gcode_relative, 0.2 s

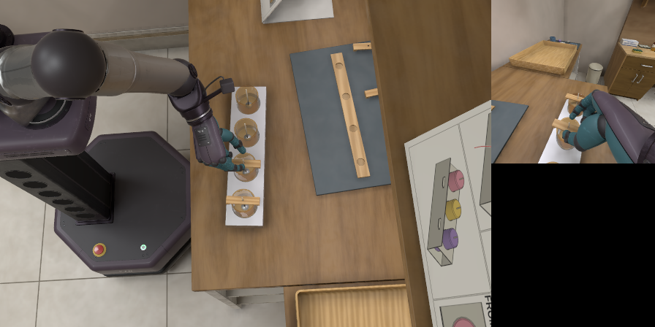R 474 -120 906, 51 -5 -86, -10 -100 0, 13, tips 16 26 125, 16 65 126, 7 44 68, -10 42 61, -22 41 55. Base. Camera 557 -516 2010, -6 33 -94, 100 -5 -8

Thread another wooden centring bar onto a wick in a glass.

G91 G1 X24.7 Y14.5 Z7.3 A0.0 B0.1 C1.0 S18.0
M100 (thumb) -0.5 -3.4 0.0
M100 (index) -0.2 5.0 0.0
M100 (middle) 0.0 -1.0 4.1
M100 (ring) 0.0 -1.2 2.2
M100 (little) 0.0 1.0 1.0
